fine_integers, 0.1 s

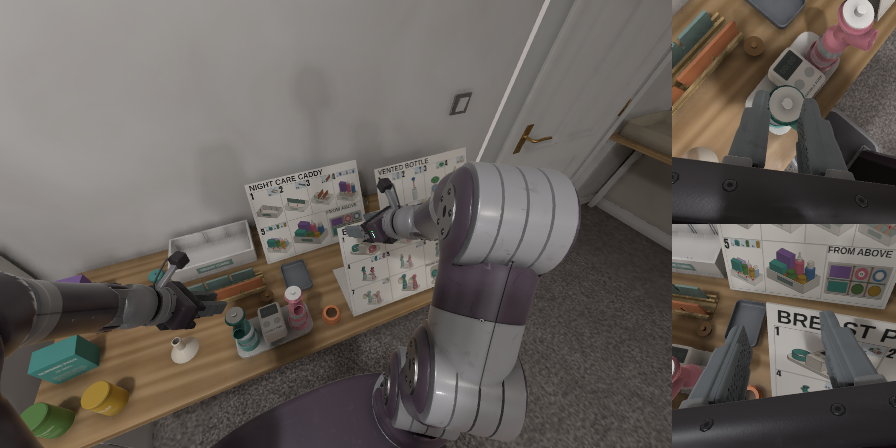R 441 -272 317, 73 26 -63, 34 -94 1, 58. L 390 112 262, 29 -50 -81, -86 -51 0, 26. Base. Camera 15 -31 814, 65 -26 -71, -38 -93 0
44149,-27230,31736,-26754,-4801,-12726,5845,39018,11245,26156,23767,-13519,7569,2599,0,0,0

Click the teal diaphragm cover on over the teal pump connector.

44189,-27197,31723,-26761,-4803,-12715,5845,42064,13320,24912,24366,-12530,7975,2599,-3,9,0
